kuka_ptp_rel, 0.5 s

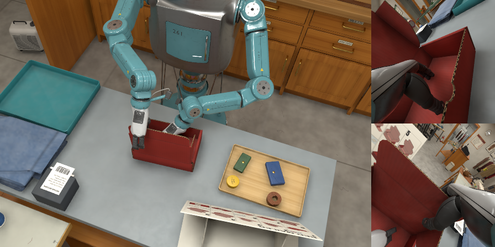R joints 99 -3 -78 45 60 -75 44, 667 6 223, -8 0 -100, 99 8 -8, 41, tips 16 20 124, 21 76 125, 4 76 125. L joints 60 26 -68 90 39 -58 27, 552 52 17, 2 -1 -100, -83 56 -2, 84, tips 15 3 125, 21 -96 126, 4 -96 125. Torso joints 282. Base. Camera 1305 332 1337, -55 -15 -82, -31 95 3

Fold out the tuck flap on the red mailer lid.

R: PTP_REL {A1 -1.00, A2 2.84, A3 -1.31, A4 6.55, A5 -4.22, A6 2.58, A7 4.92}
R: GRIP(28.0)
R: SET_thumb({thumb_x 0.0, thumb_y 10.4, thumb_z 0.0})
R: SET_index({index_x -0.3, index_y -11.4, index_z -0.3})
R: SET_middle({middle_x 0.0, middle_y -11.3, middle_z -0.1})
L: PTP_REL {A1 0.01, A2 -0.08, A3 -0.02, A4 -0.07, A5 -0.03, A6 -0.02, A7 0.01}
L: GRIP(69.0)
